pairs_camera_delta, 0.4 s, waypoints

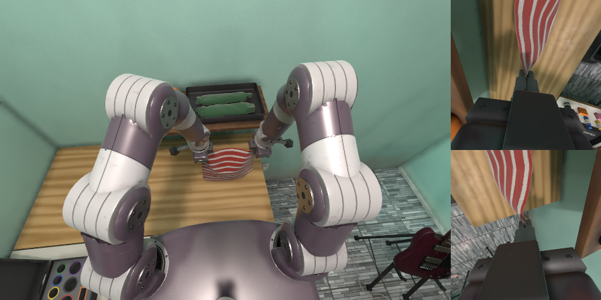R 129 4 807, -4 27 96, -9 -96 26, 2. L -94 27 796, -4 34 94, 10 94 -34, 6. Base. Head -6 56. Camera 1731, 0 -56 -83

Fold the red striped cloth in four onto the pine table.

R: position x=+0 y=+0 z=+0 grip=+1 | L: position x=-10 y=+1 z=-1 grip=-6 | base forward=+0 left=+0 turn_left=+0.0 | head pan=+0.1 tilt=+0.0
